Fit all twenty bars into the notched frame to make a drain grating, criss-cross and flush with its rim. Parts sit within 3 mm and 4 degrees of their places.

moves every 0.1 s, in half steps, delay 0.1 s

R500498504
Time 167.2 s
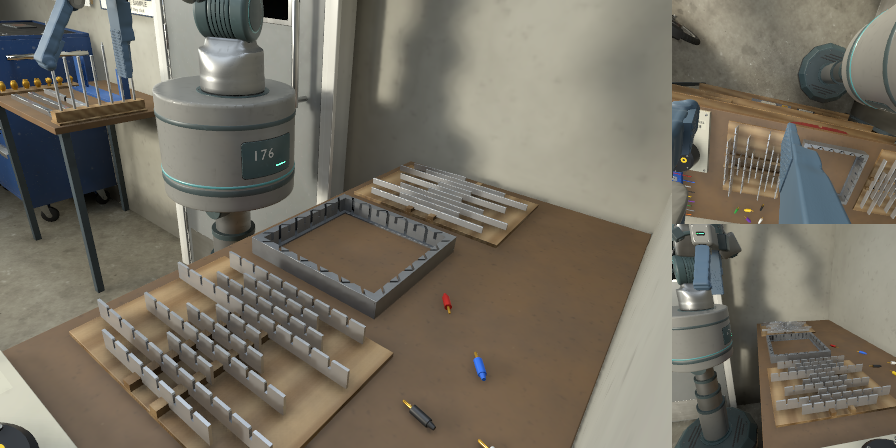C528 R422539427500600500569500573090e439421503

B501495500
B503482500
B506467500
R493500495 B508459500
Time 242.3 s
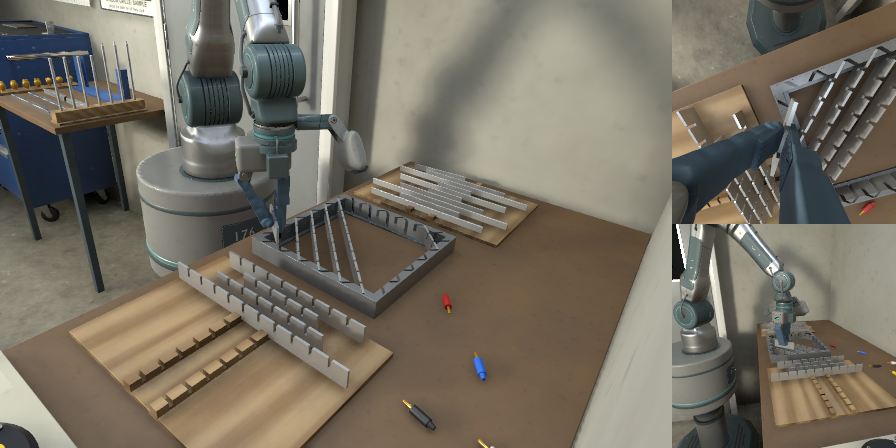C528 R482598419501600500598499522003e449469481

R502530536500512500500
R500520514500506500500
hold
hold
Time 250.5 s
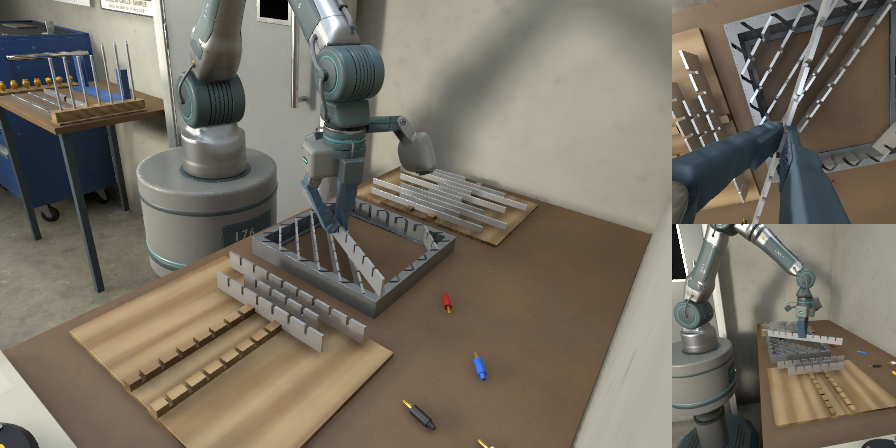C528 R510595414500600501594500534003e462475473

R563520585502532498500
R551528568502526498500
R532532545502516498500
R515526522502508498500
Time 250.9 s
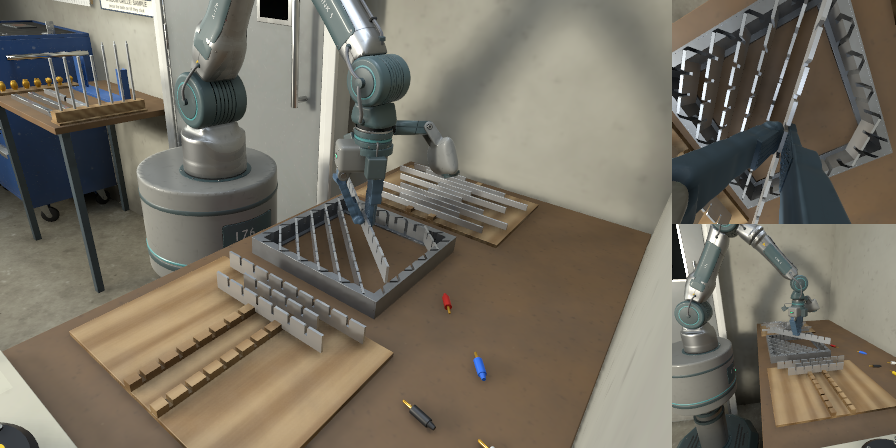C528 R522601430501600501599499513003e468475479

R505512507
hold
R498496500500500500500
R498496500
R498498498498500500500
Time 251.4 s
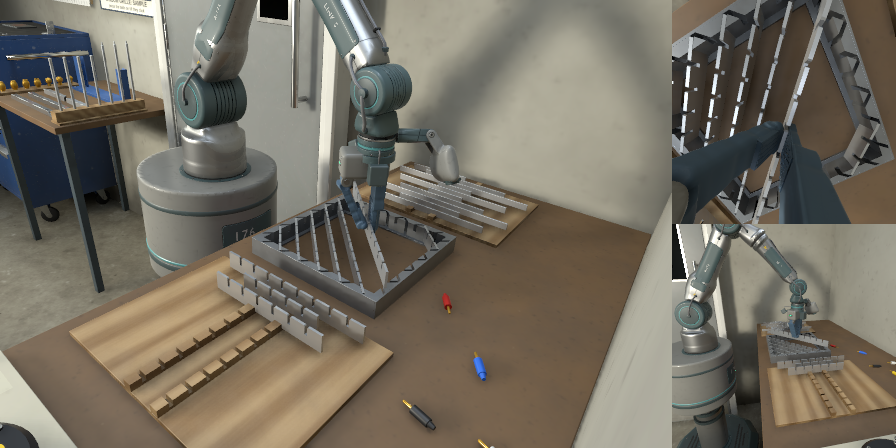C528 R524604431502600501599498511003e470476478

R498498496496500500500
R498500496496500500500
R498502498
R498504502
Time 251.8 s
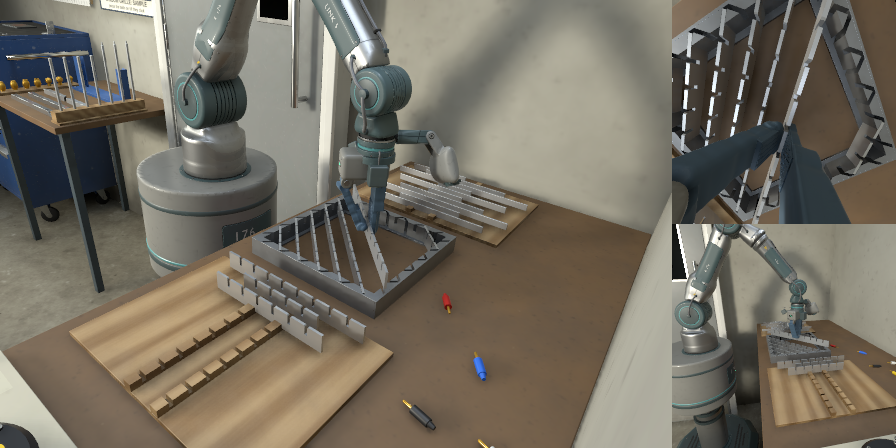C528 R523605430501600499599499511003e470476478

R498504502
R498502502
R497500504
R497500506
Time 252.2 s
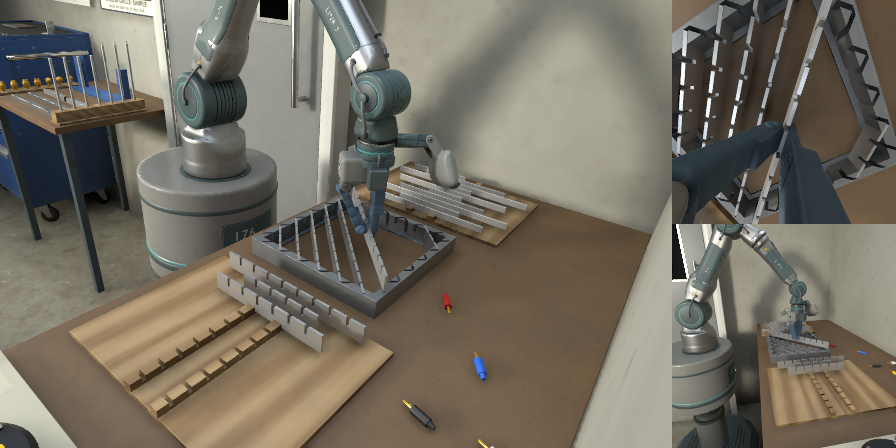C528 R523606431501600499599499511003e471477478

R498500504502500500500
R498502502
R498504500502500500500
R498506500
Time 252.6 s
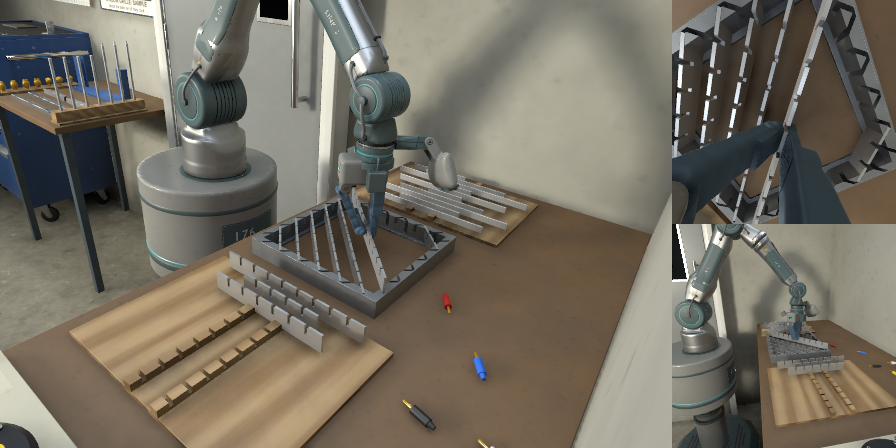C528 R523607431501600500599499511003e471477477

R498506500
R498506502
R498506502
R498506502
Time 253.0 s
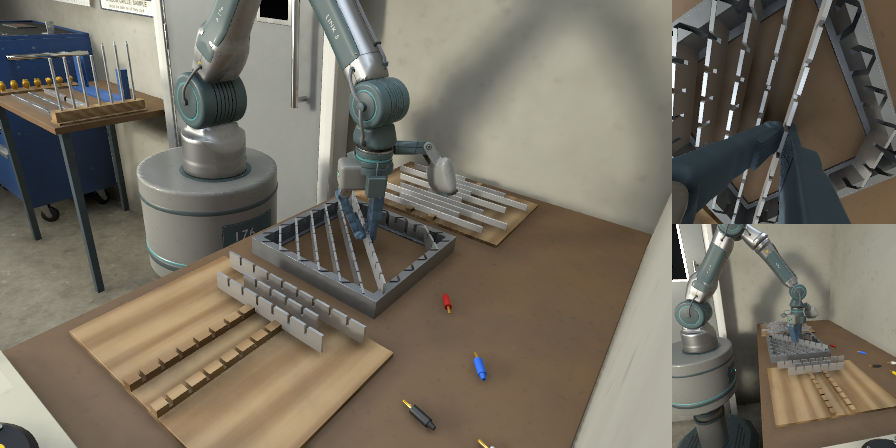C528 R523609431501600501599499511003e472478476

R500506500
R500506500
R498506500
R498504502
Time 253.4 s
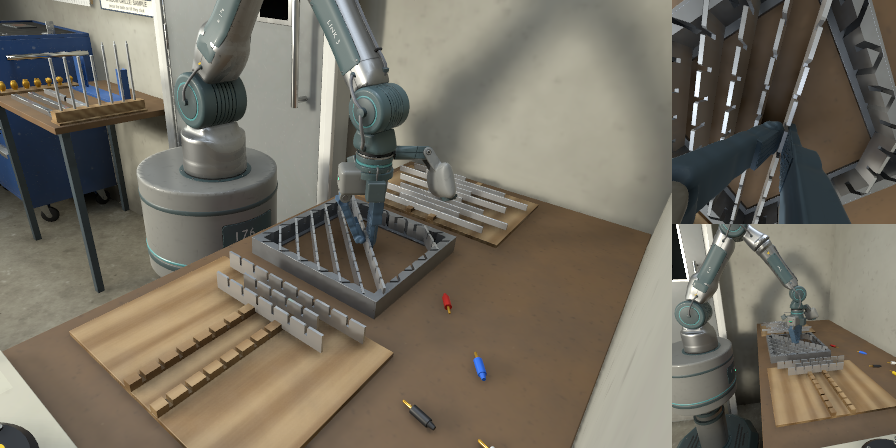C528 R523612431501600501599499511003e473479475

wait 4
R498496500
hold
R498496498
R498496500
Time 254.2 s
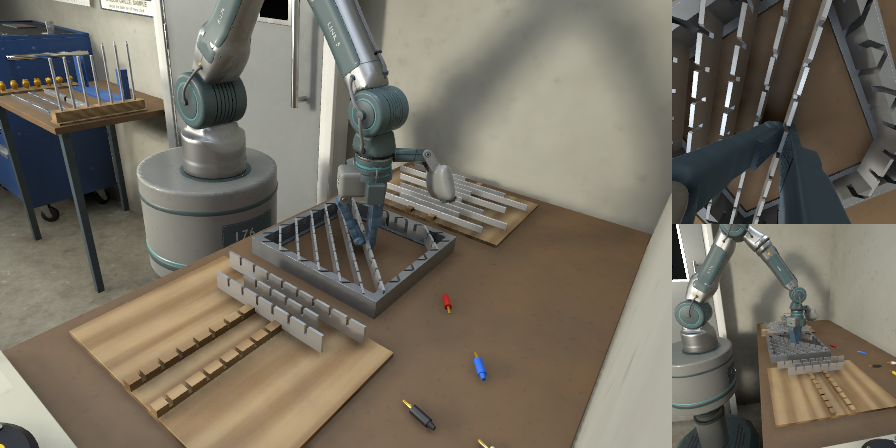C528 R523612431501600501599499511003e474479475

hold
hold
R498498500500500500510
R498498500500500500505
hold
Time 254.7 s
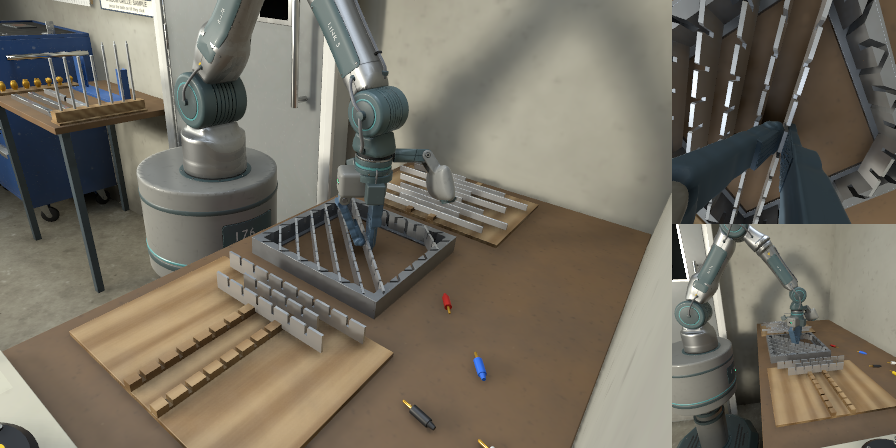C528 R523613431501600501599499511003e474479475

hold
hold
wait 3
R500494500
R502488500
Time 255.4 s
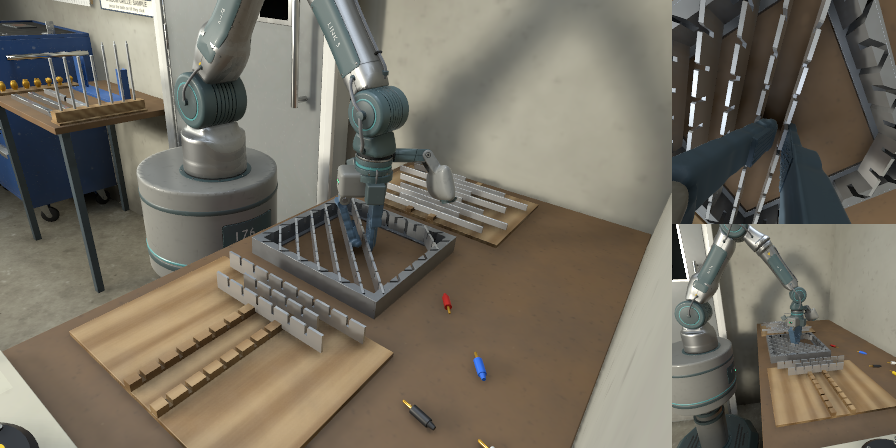C528 R523612431501600501599499511011e474479475

R500472500
R498458498
R488452485500494500500
R474452469500486500500
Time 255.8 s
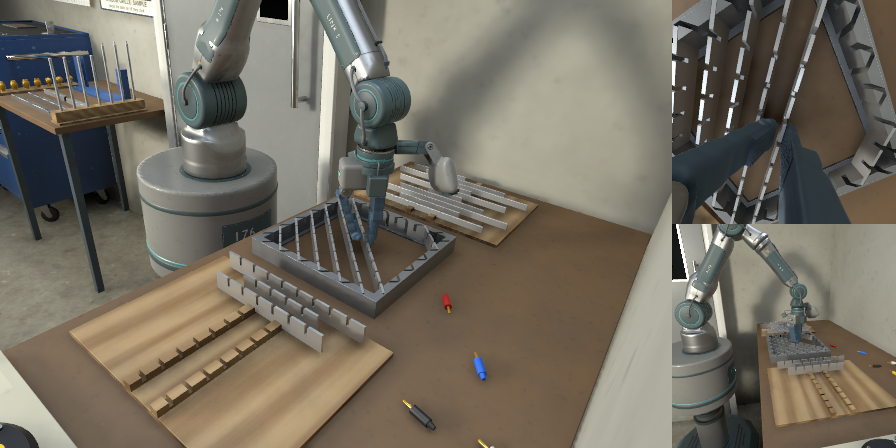C528 R524607431501600501599499511011e472477477

R455458443500474500500
R443464424500466502500
R435474415500464502500
R433482413498464500500
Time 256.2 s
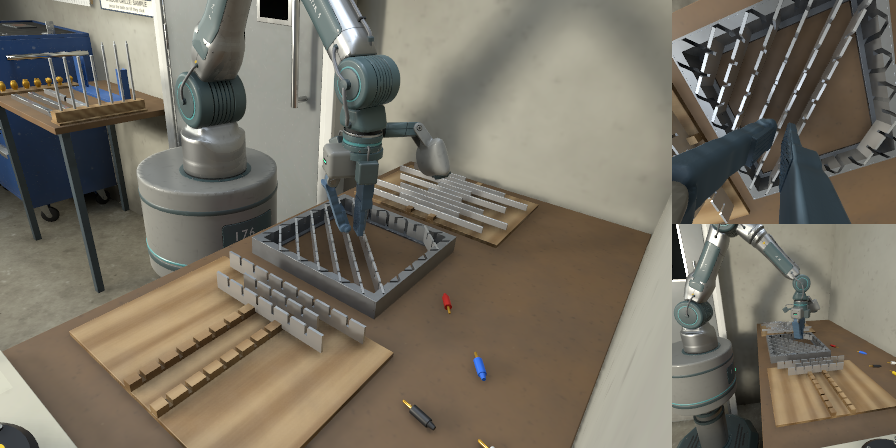C528 R515599419501600501596499528011e465476475

R433488413498462500500
R433490415498462502500
R433496413498462502500
R433502415498462502500
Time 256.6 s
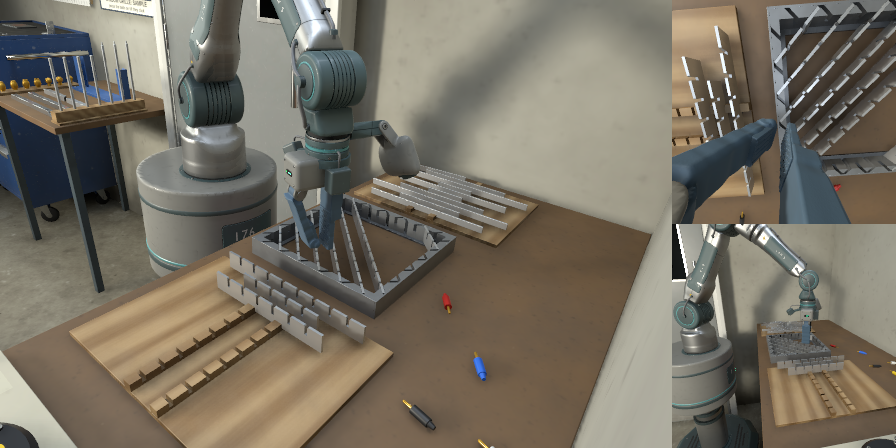C528 R499596398501600501583499556011e459478465

R436510417498464502500
R443518424498468500500
R459528446498476500500
R476532471498486500500
